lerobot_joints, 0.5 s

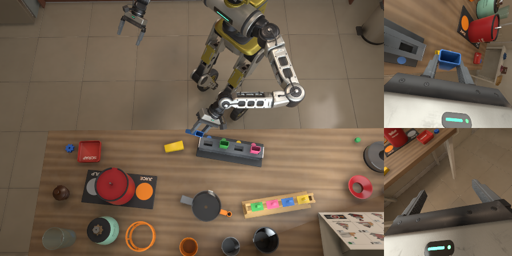R joints 100 93 -104 131 56 -42 -140, 453 -326 991, 77 16 -62, 21 -98 0, 110. L joints 80 65 -83 110 53 -56 -73, 558 281 972, 71 -8 -70, 53 -59 61, 43. Torso joints 386. Base. Camera 879 595 2288, -23 -25 -94, -71 70 -1
{"right_j1.pos": 99.9, "right_j2.pos": 93.2, "right_j3.pos": -104.2, "right_j4.pos": 130.9, "right_j5.pos": 56.1, "right_j6.pos": -42.4, "right_j7.pos": -139.8, "right_grip.pos": 100, "left_j1.pos": 80.4, "left_j2.pos": 65.5, "left_j3.pos": -82.7, "left_j4.pos": 110.1, "left_j5.pos": 53.4, "left_j6.pos": -55.5, "left_j7.pos": -73.5, "left_grip.pos": 39, "t1.pos": 386.3, "forward.pos": 0.0, "left.pos": 0.0, "turn_left.pos": 0.0}

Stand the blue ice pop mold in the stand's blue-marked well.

{"right_j1.pos": 99.9, "right_j2.pos": 93.2, "right_j3.pos": -104.2, "right_j4.pos": 130.9, "right_j5.pos": 56.1, "right_j6.pos": -42.3, "right_j7.pos": -139.8, "right_grip.pos": 100, "left_j1.pos": 79.5, "left_j2.pos": 64.8, "left_j3.pos": -85.1, "left_j4.pos": 115.1, "left_j5.pos": 36.9, "left_j6.pos": -63.1, "left_j7.pos": -70.2, "left_grip.pos": 34, "t1.pos": 386.3, "forward.pos": -0.5, "left.pos": 0.0, "turn_left.pos": 0.0}
